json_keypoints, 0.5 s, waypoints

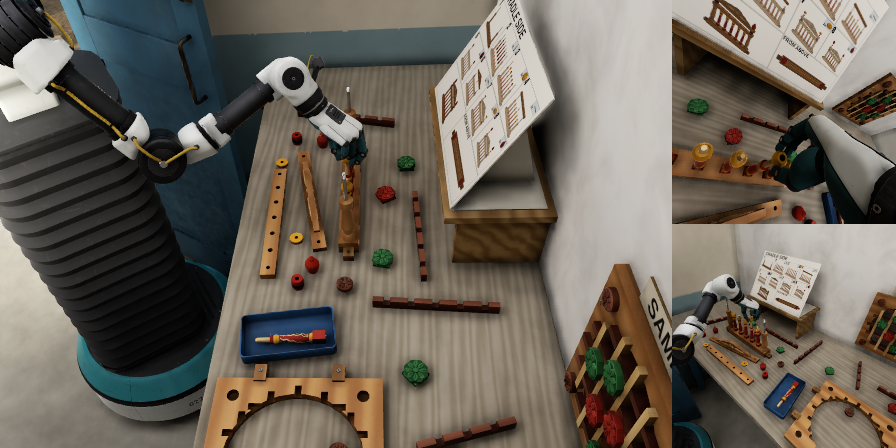R 518 -440 186, 0 0 -100, 63 -78 0, 18, tips 15 30 125, 24 64 126, 6 62 125, -10 42 59, -21 40 54. Base. Camera 42 -1302 1024, 31 61 -73, 86 -51 -6
{"arm": {"points": [518.2, -440.4, 306.0, 506.2, -425.3, 186.0, 530.3, -455.1, 186.0], "thumb": [15.2, 29.7, 124.7], "index": [23.8, 63.7, 125.6], "middle": [6.2, 62.3, 124.9], "ring": [-9.6, 41.6, 59.4], "little": [-21.3, 40.3, 54.1]}, "base": [0.0, 0.0, 0.000]}

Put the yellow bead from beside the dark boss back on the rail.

{"arm": {"points": [515.2, -442.4, 303.3, 511.2, -429.7, 183.5, 526.2, -448.0, 183.4], "thumb": [16.1, 36.0, 123.4], "index": [23.7, 60.7, 125.4], "middle": [6.1, 60.5, 125.1], "ring": [-9.7, 41.8, 59.2], "little": [-21.0, 40.3, 54.1]}, "base": [0.0, -0.1, -0.001]}
